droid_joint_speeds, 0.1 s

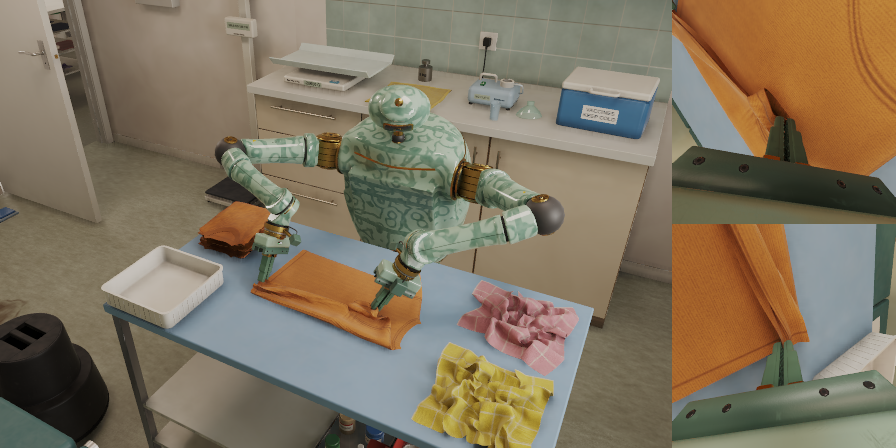R joints 120 49 -108 123 -143 88 -32, 567 -207 29, 50 -4 -87, 86 -7 50, 2. L joints 129 48 -119 120 -100 49 -94, 527 123 29, 24 -44 -86, -43 75 -50, 3. Torso joints 167. Base. Camera 1601 619 1001, -74 -42 -52, -49 87 -2

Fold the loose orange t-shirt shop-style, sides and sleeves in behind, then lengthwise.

[0.00, 0.00, 0.00, 0.00, 0.00, 0.00, 0.00, 0.97, 0.00, 0.00, 0.00, 0.00, 0.00, 0.00, 0.00, 0.96, 0.000, 0.000, 0.000, 0.00]
